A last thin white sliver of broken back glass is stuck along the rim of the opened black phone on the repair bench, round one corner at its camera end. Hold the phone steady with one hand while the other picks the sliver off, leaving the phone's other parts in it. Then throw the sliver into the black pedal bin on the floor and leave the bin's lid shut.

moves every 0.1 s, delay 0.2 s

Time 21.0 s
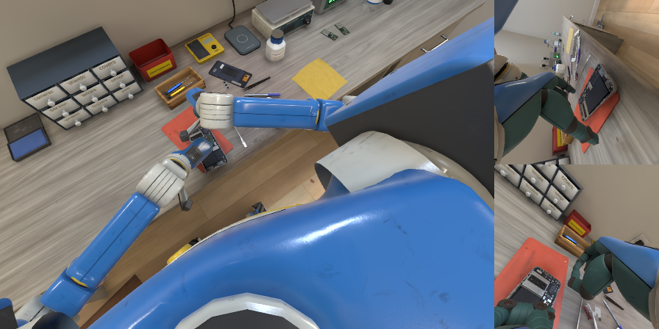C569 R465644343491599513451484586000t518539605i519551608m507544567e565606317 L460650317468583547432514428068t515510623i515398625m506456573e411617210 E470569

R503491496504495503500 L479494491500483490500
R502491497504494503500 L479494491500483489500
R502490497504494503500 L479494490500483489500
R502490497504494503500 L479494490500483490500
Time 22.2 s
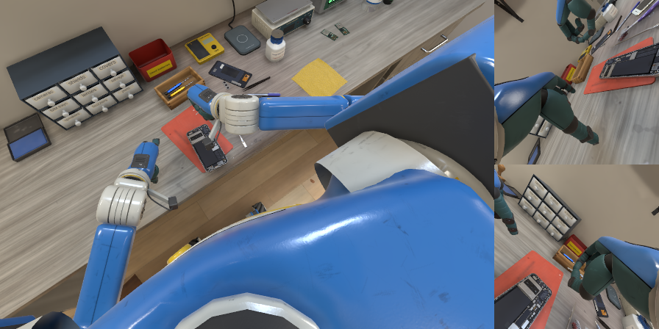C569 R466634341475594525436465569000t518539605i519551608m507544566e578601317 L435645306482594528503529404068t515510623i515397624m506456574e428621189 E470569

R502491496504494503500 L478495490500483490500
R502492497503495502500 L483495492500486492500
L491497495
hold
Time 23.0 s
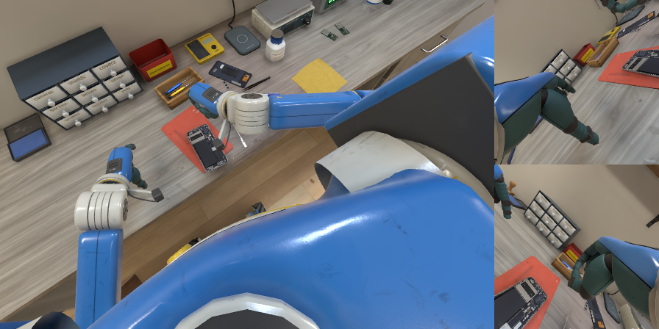C569 R467630340469591528432458560000t518539605i519551608m507544566e583597318 L426643302491597524533526409068t515510623i515397624m506456574e436622186 E470569

L501498499
L501497499
hold
hold
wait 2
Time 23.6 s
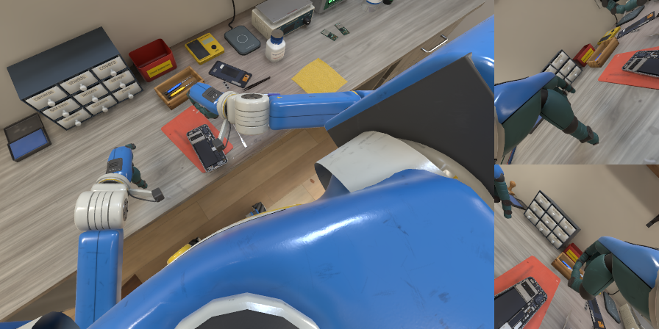C569 R467630340469591528432458560000t518539605i519551608m507544566e583597318 L426642301491597524533526409068t515510623i515397624m506456574e436622186 E470569

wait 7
E506492
E523470
E544444
E556428
E551434
hold
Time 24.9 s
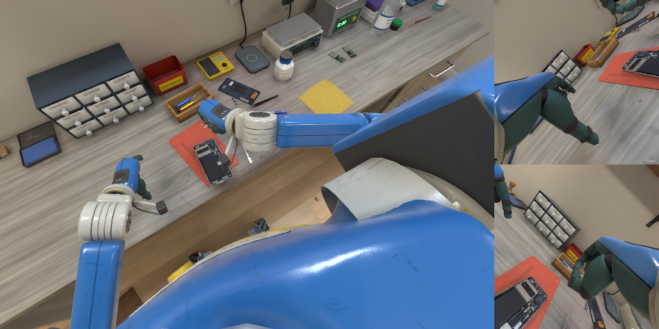C564 R475632340471591530437458565000t518539605i519551608m507544566e589599309 L431644305493597525526526407068t515510623i515397624m506456574e432624190 E475563

hold
hold
hold
hold
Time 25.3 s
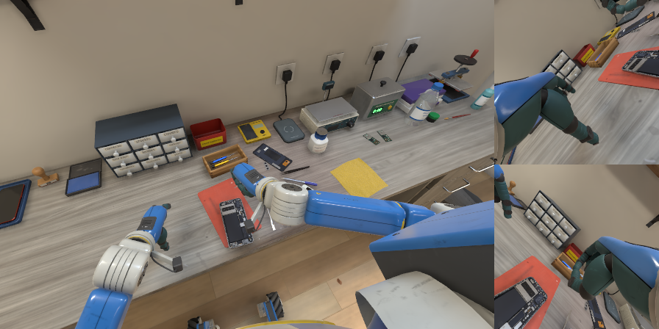C551 R494636340477591535449458575000t518539605i519551608m507544566e601603290 L445648313497597526510526404068t515510623i515397624m506456574e426628199 E485550

hold
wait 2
B499497500
B496491501
B492482503
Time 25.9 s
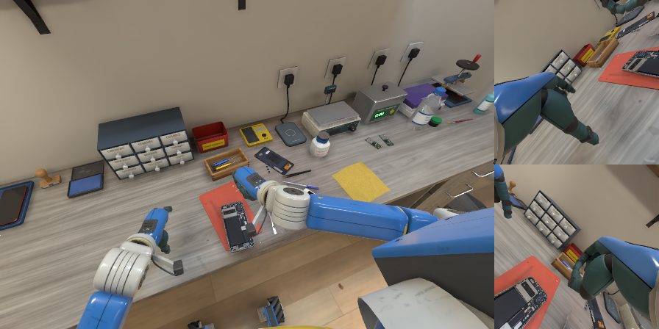C550 R495637340477591535449458576000t518539605i519551608m507544566e601603289 L445649313497597526509526404068t515510623i515397624m506456574e426628199 E485550

B488473504
B484464505
B481457507
B478451508
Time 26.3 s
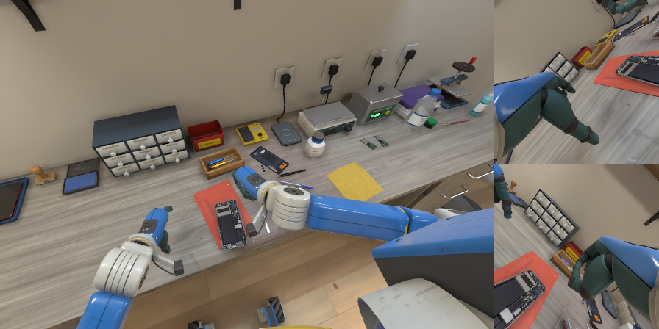C550 R496637340477591535449459576000t518539605i519551608m507544566e602603289 L447649313498597526509526404068t515510623i515397624m506456574e427628200 E485550

B476447508
B474443508
B473438509
B472436510
